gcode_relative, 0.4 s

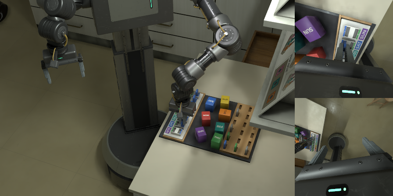R 542 -327 521, 0 0 -100, 0 -100 0, 110. L 473 118 59, 0 0 -100, -59 -81 0, 7. Base. Camera 1781 -226 1606, -69 10 -71, 22 97 -7

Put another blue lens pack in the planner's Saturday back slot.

T2 G91 G1 X0.0 Y0.0 Z0.0 A0.0 B0.0 C0.0 S22.3
